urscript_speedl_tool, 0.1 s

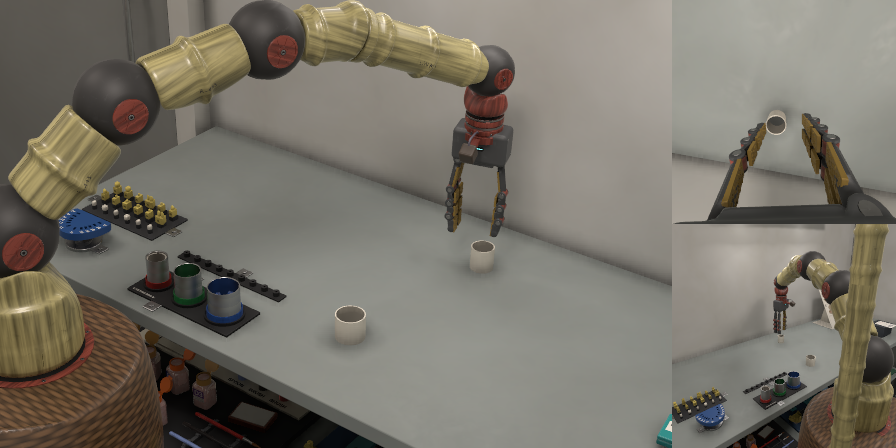R 243 965 1674, -1 100 0, -93 -1 37, 59. Base. Camera 1063, 0 50 86, 100 0 0

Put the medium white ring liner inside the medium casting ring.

speedl(in_tool([-0.017, -0.028, 0.071, -0.01, 0.10, 0.00]), a=5)
rq_move(142)
set_base([0.000, 0.000, 0.00])
